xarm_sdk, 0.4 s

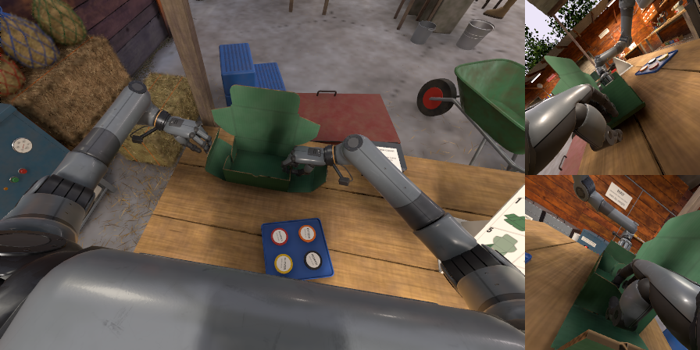R 493 -22 44, -7 44 -89, 14 89 43, 0, tips 17 37 106, 24 54 110, 6 45 63, -14 44 56. L 522 288 72, -3 -44 -90, 4 90 -44, 24, tips 17 -28 123, 25 -68 125, 6 -68 124, -13 -40 66. Base. Head 9 59. Camera 113 11 635, 51 8 -86, 15 -99 0
right.set_servo_cartesian([493.0, -21.9, 44.4, 154.4, -7.1, 174.3])
right.set_gripper_position(0)
right.move_thumb(17.3, 37.2, 106.1)
right.move_index(24.5, 53.6, 110.1)
right.move_middle(5.6, 44.9, 63.5)
right.move_ring(-13.6, 43.5, 55.8)
left.set_servo_cartesian([522.1, 288.0, 72.2, -153.9, -0.4, 177.3])
left.set_gripper_position(209)
left.move_thumb(17.0, -27.8, 122.9)
left.move_index(25.5, -68.3, 124.6)
left.move_middle(5.6, -67.7, 123.8)
left.move_ring(-13.1, -40.4, 65.9)
base.move(0.0, 0.0, 0.0)
head.move(8.8, 59.0)

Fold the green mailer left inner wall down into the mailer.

right.set_servo_cartesian([491.8, -23.8, 30.3, 154.8, -9.0, 174.3])
right.set_gripper_position(1)
right.move_thumb(17.5, 40.3, 105.9)
right.move_index(23.5, 46.5, 106.0)
right.move_middle(5.6, 44.4, 64.1)
right.move_ring(-13.5, 43.1, 56.2)
left.set_servo_cartesian([523.0, 240.3, 90.0, -151.7, -0.5, 177.4])
left.set_gripper_position(283)
left.move_thumb(16.8, -23.4, 123.6)
left.move_index(26.0, -70.4, 125.0)
left.move_middle(5.6, -72.1, 124.8)
left.move_ring(-13.2, -40.4, 66.2)
